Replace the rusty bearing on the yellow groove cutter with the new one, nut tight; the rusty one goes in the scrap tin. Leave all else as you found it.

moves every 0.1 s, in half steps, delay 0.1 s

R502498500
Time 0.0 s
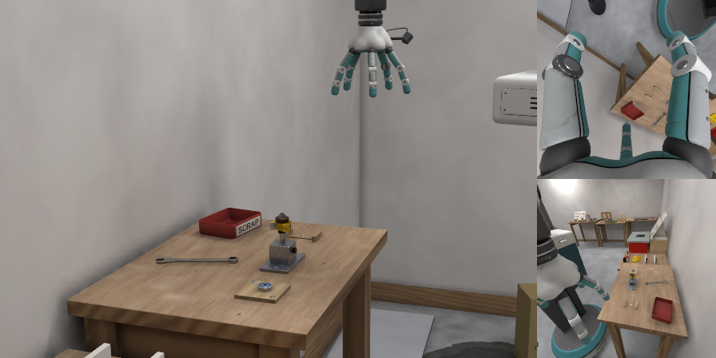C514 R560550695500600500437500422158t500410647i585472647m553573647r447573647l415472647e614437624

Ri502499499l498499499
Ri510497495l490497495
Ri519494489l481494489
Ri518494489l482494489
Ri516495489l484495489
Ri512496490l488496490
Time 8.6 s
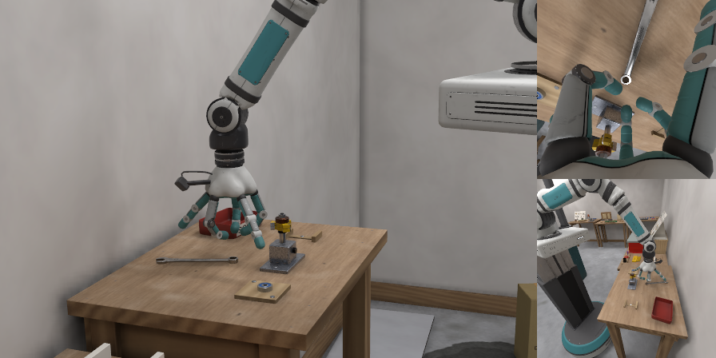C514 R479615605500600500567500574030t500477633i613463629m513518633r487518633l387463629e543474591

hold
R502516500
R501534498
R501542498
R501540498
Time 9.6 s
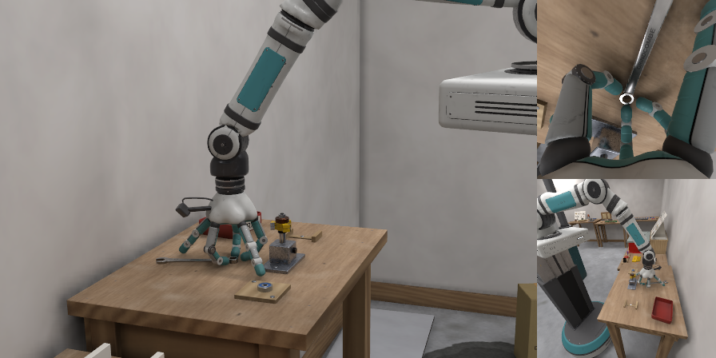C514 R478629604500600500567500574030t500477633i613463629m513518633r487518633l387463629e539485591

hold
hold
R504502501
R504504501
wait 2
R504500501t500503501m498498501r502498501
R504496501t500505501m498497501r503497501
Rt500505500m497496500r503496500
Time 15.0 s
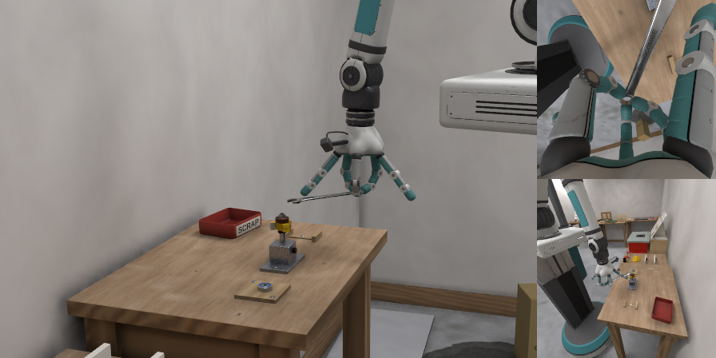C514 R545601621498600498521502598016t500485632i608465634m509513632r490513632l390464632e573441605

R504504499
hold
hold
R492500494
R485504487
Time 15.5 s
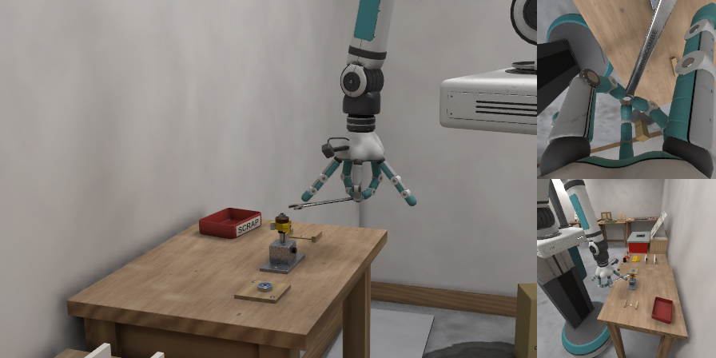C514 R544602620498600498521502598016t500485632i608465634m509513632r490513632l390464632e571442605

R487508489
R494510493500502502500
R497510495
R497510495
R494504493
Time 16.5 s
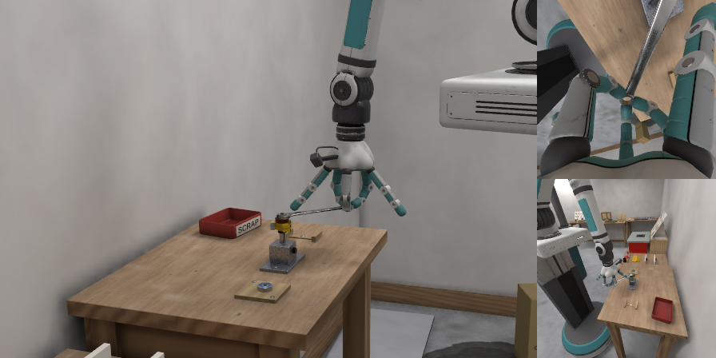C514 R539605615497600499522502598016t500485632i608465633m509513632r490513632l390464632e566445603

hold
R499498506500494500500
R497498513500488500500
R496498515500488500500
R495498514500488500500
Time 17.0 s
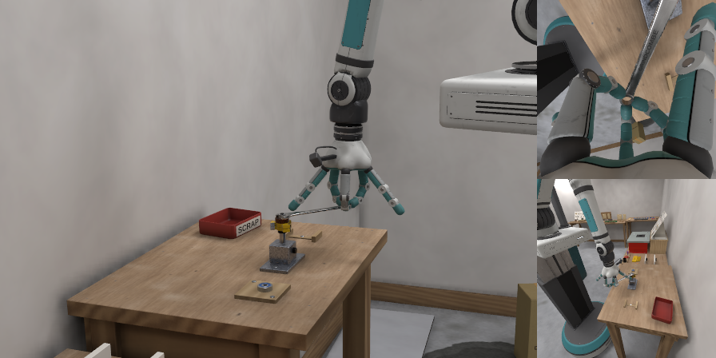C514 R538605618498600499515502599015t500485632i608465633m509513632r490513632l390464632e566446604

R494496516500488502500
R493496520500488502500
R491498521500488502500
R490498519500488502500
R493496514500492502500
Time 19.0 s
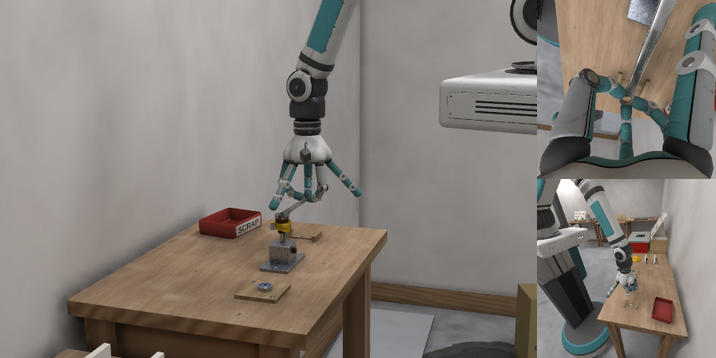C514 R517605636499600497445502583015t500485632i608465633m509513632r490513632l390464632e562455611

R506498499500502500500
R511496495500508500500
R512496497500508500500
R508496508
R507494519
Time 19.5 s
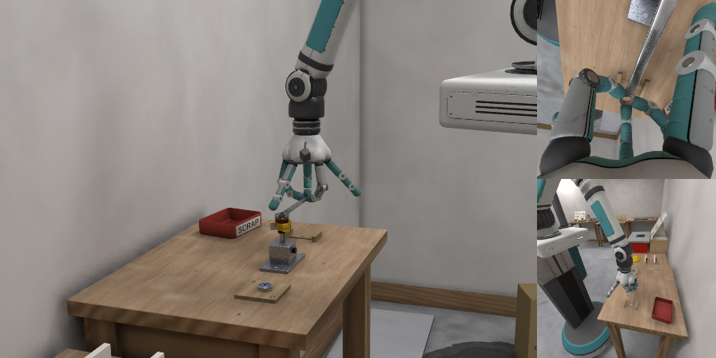C514 R518605636499600497448502585015t500485632i608465633m509513632r490513632l390464632e563454611

R507486527
R505478530500502500500
R501470520500510500500
R491468504500520500500
R465474475500538500500
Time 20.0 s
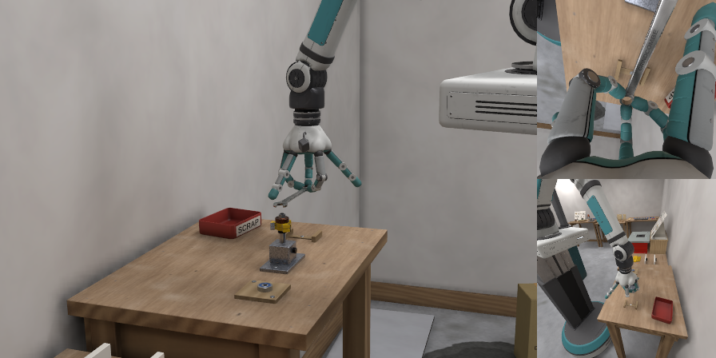C514 R518600641499600497452502588015t500485632i608465633m509513632r490513632l390464632e565452612

R444484446500554500500
R430492431502558500500
R427498427502560500500
R427502427500564500500
R427502429500566500500
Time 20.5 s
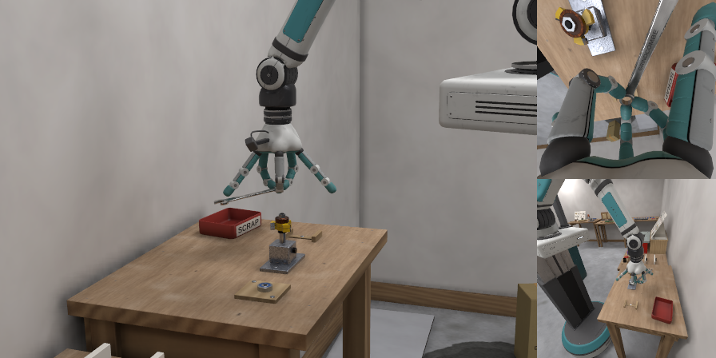C514 R499598623499600499509501600015t500485632i608465633m509513632r490513632l390464632e557454600

R432508432500572500500
R436516437499578502500
R446538445499562502500
R456562455500540500500
R470582470500522500500
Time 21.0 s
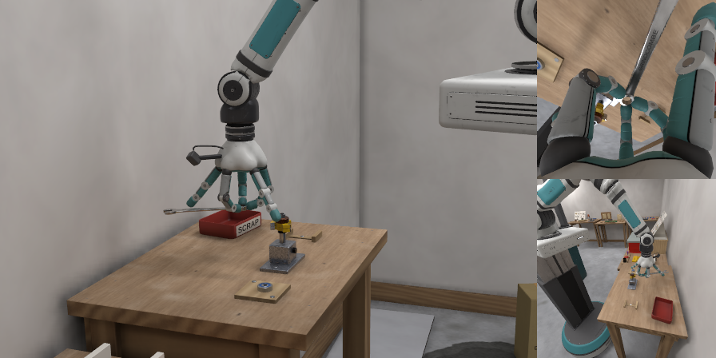C514 R481607607500600500562500578015t500485632i608465633m509513632r490513632l390464632e546467591

R483590481
R494578491
R500558498
R502540500
R502528501
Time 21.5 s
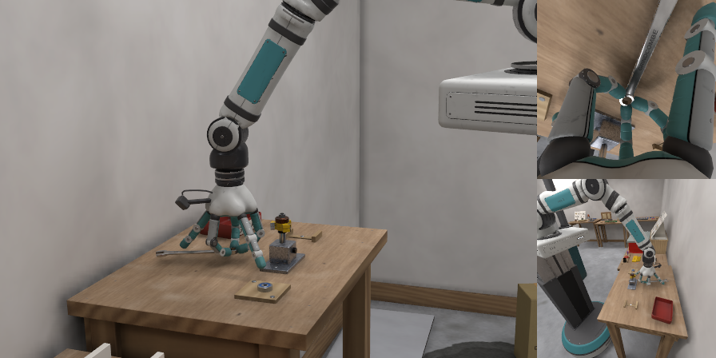C514 R478626604500600500565500576015t500485632i608465633m509513632r490513632l390464632e540481591

R502516501
hold
hold
R504496499
hold
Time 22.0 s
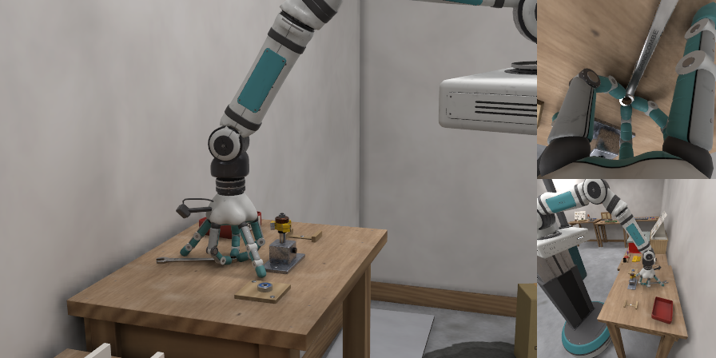C514 R479629604500600500565500576015t500485632i608465633m509513632r490513632l390464632e539485591

R502498500500500500500t500510493i501500499m495493494r506492494
R502496501t500502499i501500500m499498499r501499499
Rt500499500m500501500r500501500
R502494500
R502494500t500499499i500499500m501501499r499501499
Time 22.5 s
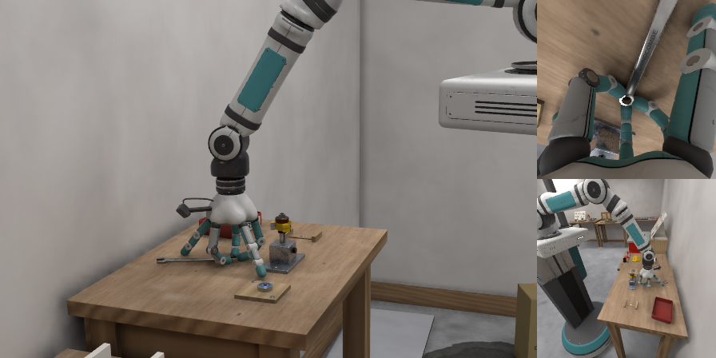C514 R479629604500600500565500576018t500483632i608465633m509514632r490514632l390464632e539485591

Rt500499499i498500502
R502496501t500496499i498500502m502503499r498503499
R502494501i500501500r498503500
R504488499t500497501i503500498m502502501l499500499
R504470499i504499496r499501501l498499498
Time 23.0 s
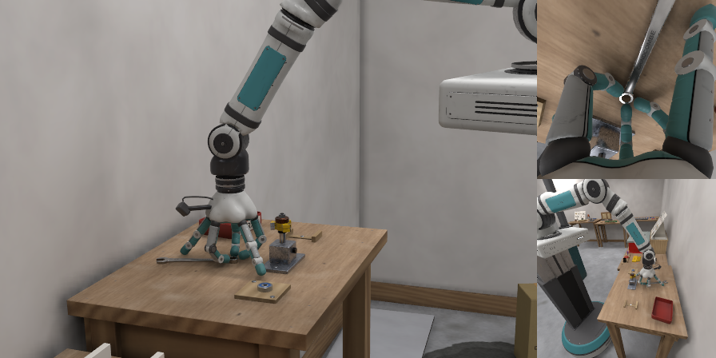C514 R479627604500600500565500576025t500479632i607466635m511517631r488517632l390464631e540484591

R504448499m501501501
R506426501i504498496
R514412499
R524406496
R535412493500512498500
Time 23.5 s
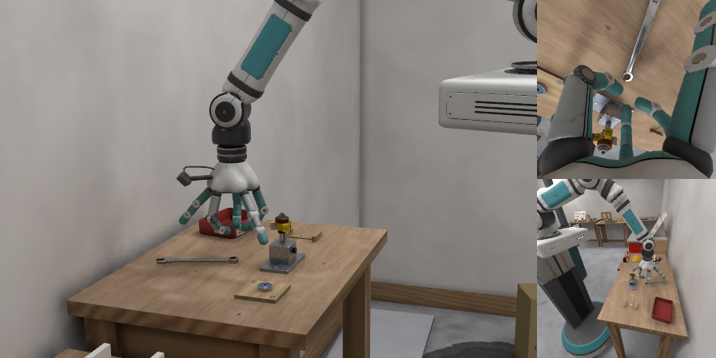C514 R481607604499600500565500576027t500479633i613463629m512517632r487517632l388464630e546466590

R546432493500542498500
R556456493500568500500
R569474489500578500500
R575488488500578498500
R567500488500576498500
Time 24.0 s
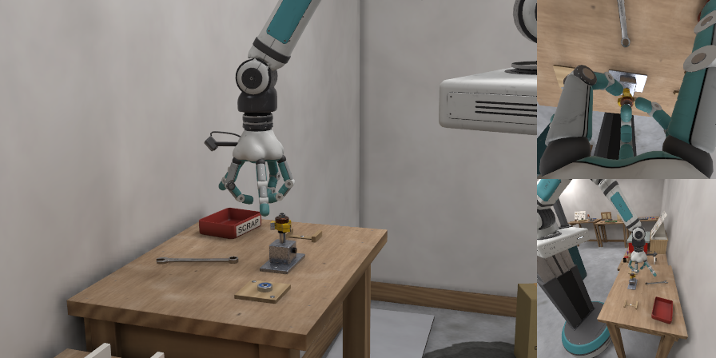C514 R497596601500600500596500526027t500479633i613463629m512517632r487517632l388463630e556451588

R550510492500562500500
R528520495500532500500
R514528499500510500500
R506528501
R502520501
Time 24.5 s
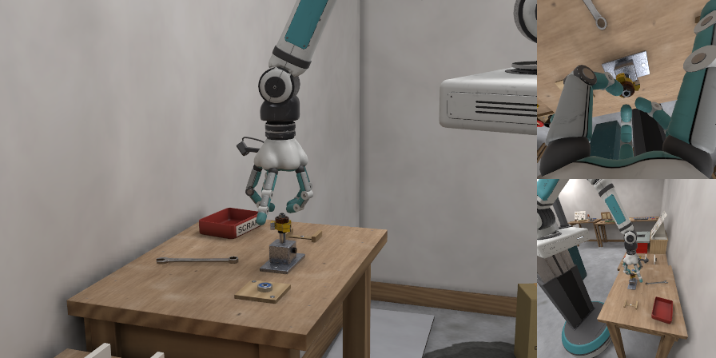C514 R504602600500600500600500497027t500479633i613463629m512517632r487517632l388463630e556451588

R502510500
hold
hold
R504498501500494500500t500501500m500499500r501500500
R502498501500486500500t500505500m498497500r503497500
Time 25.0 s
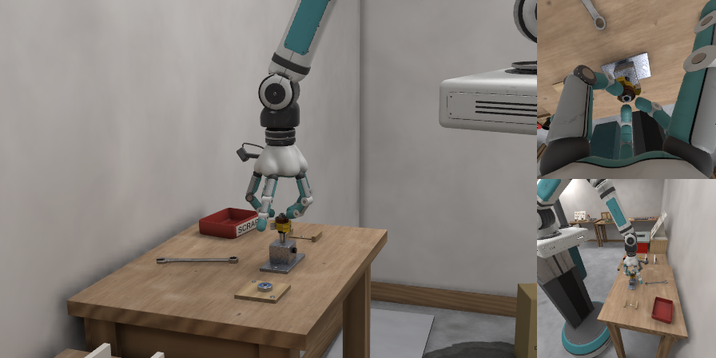C514 R504604600500600500600500499027t500479633i613463629m512517632r487517632l388463630e554453589

R502498500500480500500m498496500
R502498500500470500500t500505500m497496500r503496500
R504498501500442500500t500505500m497496500r503496500
R502498501500414500500t500505500m497496500r503496500
R502496501500402500500t500505500m497496500r503496500
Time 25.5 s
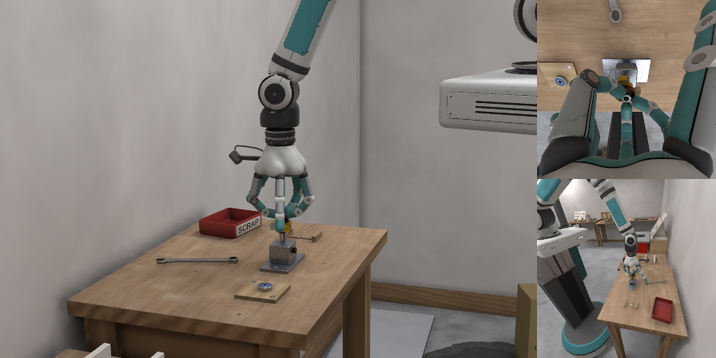C514 R504604600500600500590500544013t500486633i613463629m509512633r491512633l388463630e554453589

R504498499500398500500t500500499m497496500r503496500
R504498499498398500500t500499500m497496500r500500499
R502498501498398500500t500502499m499499499r501499499
R500500502500400500500t500505498i497501503m499497497r502498498l502501501
R504500499500400500500i495502505r502498498l503501503
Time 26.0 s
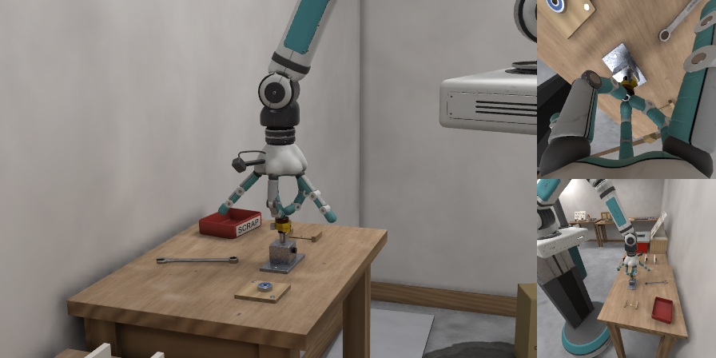C514 R504604600500600500514500599009t500487633i612463629m507509632r492510633l388464630e554453589

R504500501500398500500i495502505m499499498l505502505
R504500501500398500500t500505497r503496497l506502505
R504500501500400500500i496501503
R505500503500400500500t500506496i496501503m498498498r503495496l504501503
R503500503500398500500i496501503m497498498l506502504
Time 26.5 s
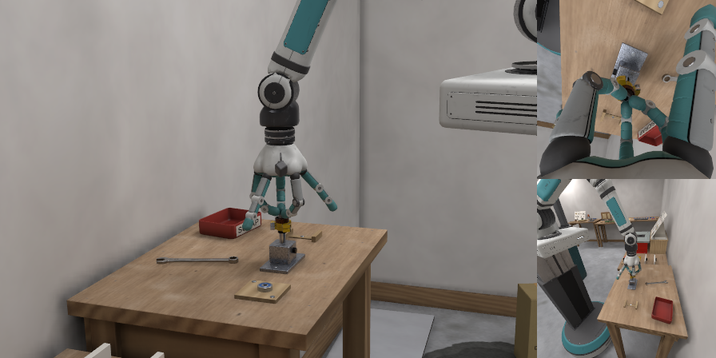C514 R504604600500600500426500567009t500488633i605466636m507509632r492511633l395466636e554453588

R503500503500398500500t500507495i495502504m497497497r503494495l506502504
R503500503500400500500i494502504m496497497r504494495l506502504
R503500503500400500500l507502504
R503500503498398500500i496501502l507502504
R501500504498398500500i496502503l506502504
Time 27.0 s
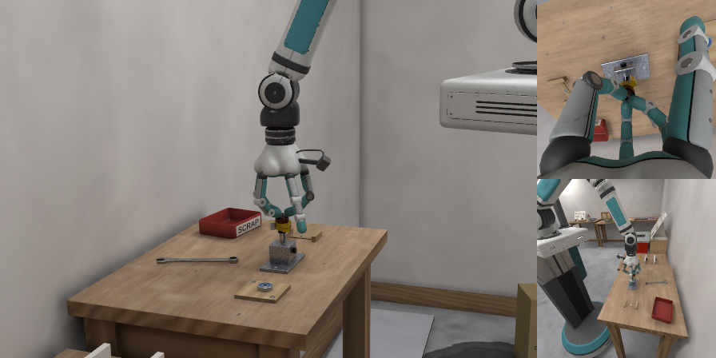C514 R504603600500600500403500477009t500488633i598468641m507509632r492511633l405469642e554453589

R501500504500400500500i495502503l506502503
R500500502500398502500
R500500502500398502500i498500501r504493495l502501501
R500500502500400500500i498500501l501500500
R500500502500400500500
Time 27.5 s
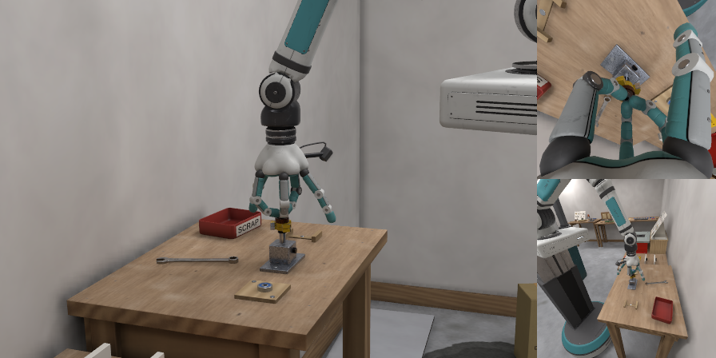C514 R504603600500600500464500407009t500488633i594469643m507509632r492511633l410471645e554453589

R500500502500398502500
R500500502500398502500
R500500500500398500500
R500500500500400500500
R500500500500400500500
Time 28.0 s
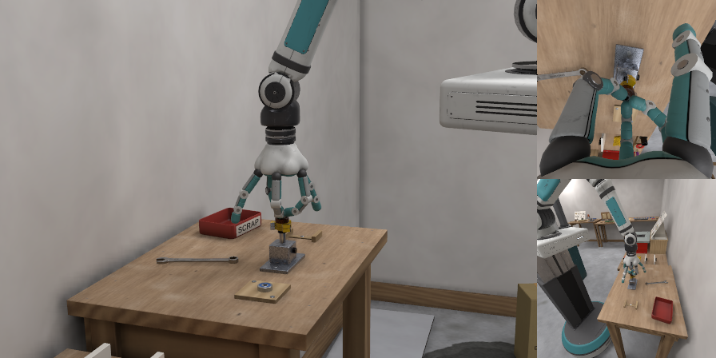C514 R504603600500600500557500418009t500488633i593470644m507509632r492511633l411471645e554453589

R500500500500398500500
R502502500500426500500m496497498r504493494
R502502500500468502500
hold
hold
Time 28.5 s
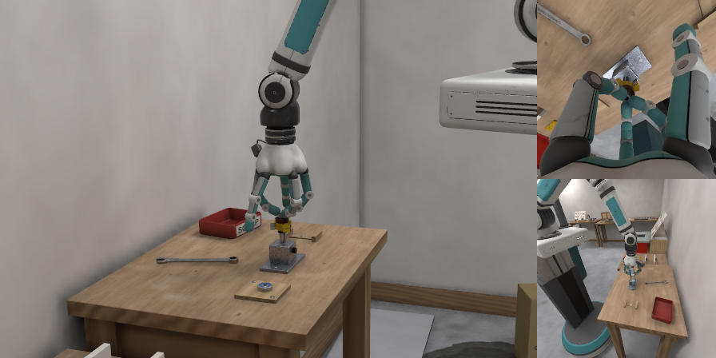C514 R504603600500600500591500459009t500488633i593470644m507509632r492511633l411471645e554453588

R502498500500500500500
hold
hold
hold
R502498500500500500500
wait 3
R502500500500508500500m497498498
R502502500498520500500t500503498m498499499r502497497
R502502500498552500500t500499500m499500500r499500500
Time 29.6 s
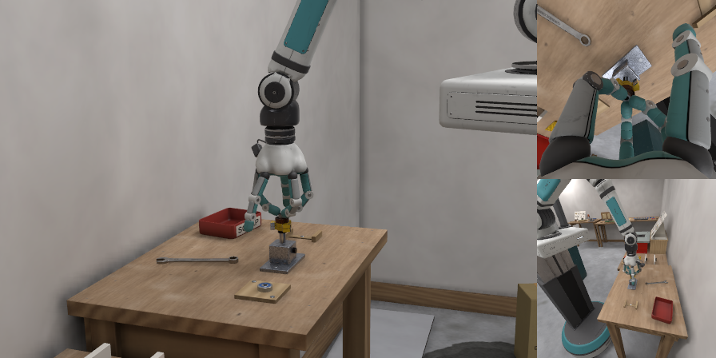C514 R504603600500600500590500456009t500488633i593470644m507509632r493511633l411471645e554453588

R502502500500586500500m500501500
R502502500502602500500r499501500
R502500500500606500500t500498500m501502500
R502500500500606502500t500497500m501502500r498502500
R502498501500604500500t500495500m502504500r498503500
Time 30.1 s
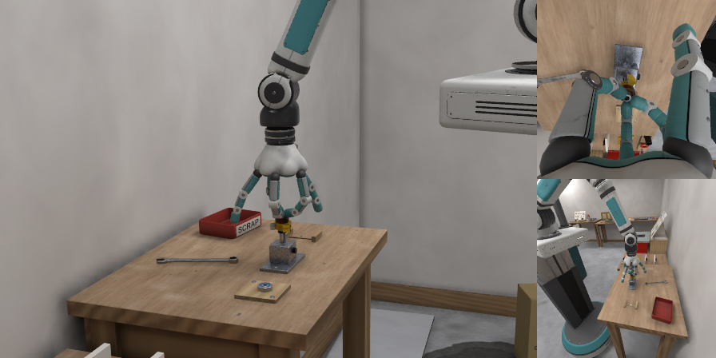C514 R504604600500600500526500403012t500486633i593470644m509511632r492512632l411471645e554453589

R502498501500602500500t500497500m502504500
R502498501500602500500t500498500i507498496m501502500r499501500l492498496
R504498499500604500500i512496492l487496492
R504498499500604500500i515495489l487496492
R502498500500602500500i513496490l487496491
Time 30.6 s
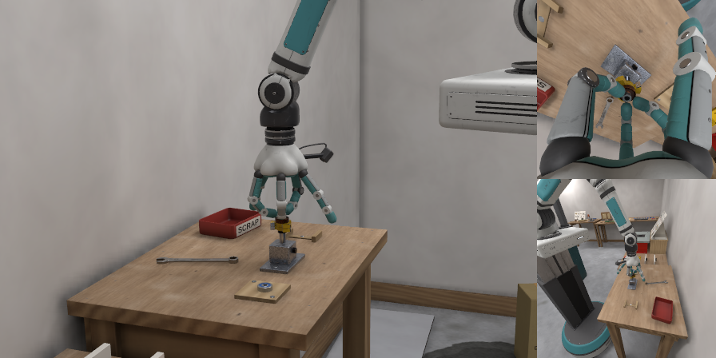C514 R504604600500600500426500432019t500483633i602466638m510514632r490514632l401468639e554453589

R502498501500602500500i509497492
R502498501500604500500i506498495l493498495
R504498501500604500500l495498496
R504498499500602500500l495498496
R502498500500602500500
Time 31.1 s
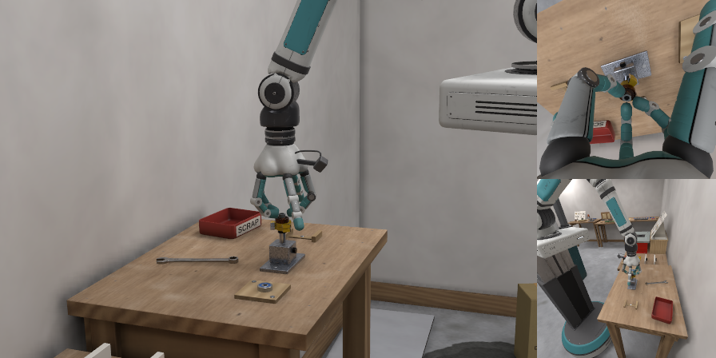C514 R504604600500600500403500524019t500483633i613463629m510514632r490514632l390464631e554453589

R502498500500604500500
R502498501500604500500l499500499
R504498501500604500500
R504498501500602502500
R502498500500602502500
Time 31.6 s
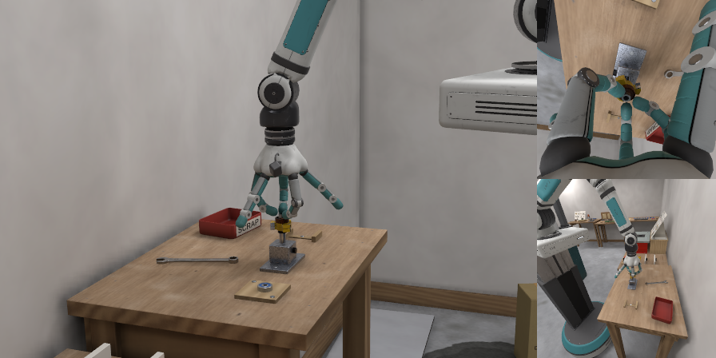C514 R504604600500600500458500591019t500483633i612463629m510514632r490514632l387463629e554453589

R502498500500604500500
R502498500500604500500
R502498501500602500500
R502498501500602500500
R504498499500604500500
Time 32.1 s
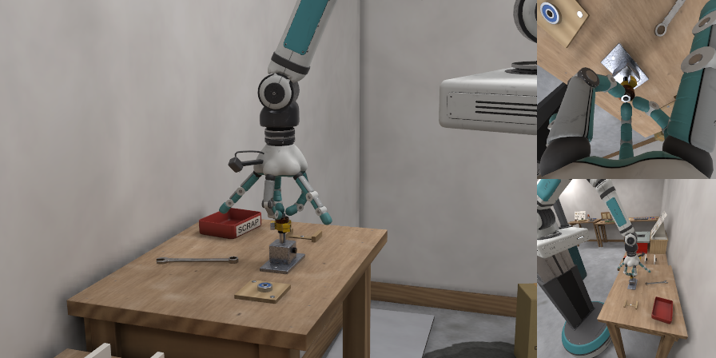C514 R504604600500600500561500579019t500483633i612463629m510514632r490514632l387463629e554453589

R504498499500604500500
R502498500500602500500
R502498501500602500500
R504498501500576500500
R504498501500534502500
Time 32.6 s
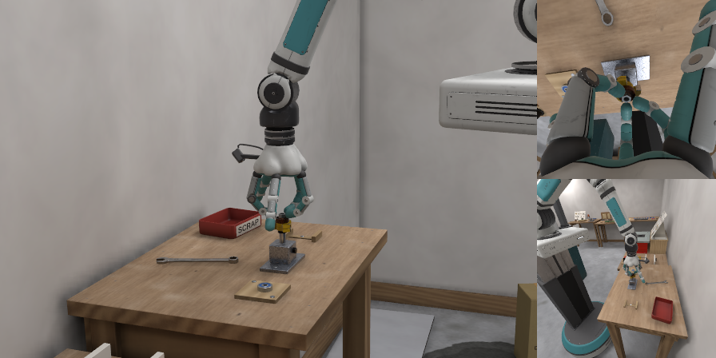C514 R504604600500600499600500500019t500483633i612463629m510514632r490514632l387463629e554453589

R502498500
hold
hold
hold
R502498501500488500500t500502500m499499500r501499500
R504498501500472500500t500505500m498496500r503496500
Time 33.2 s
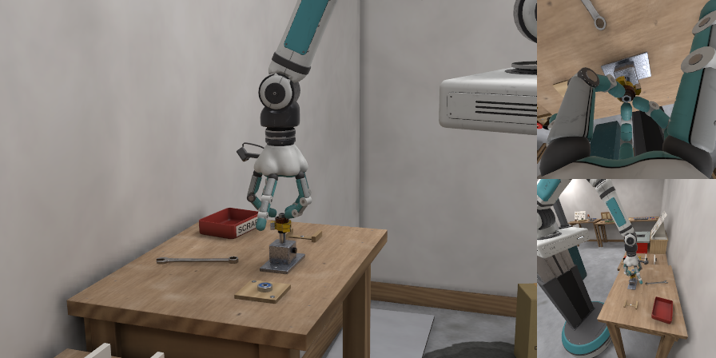C514 R504604600500600500600500497019t500483633i612463629m510514632r490514632l387463629e554453589

R504498501500442500500
R502498500500412500500t500505500m497496500r503496500
R502498500500400500500t500500499m497496500r503496500
R504498501500398500500t500499500m499499501r500500499
R504498501500398500500t500503498m499498498r502498498l501500501
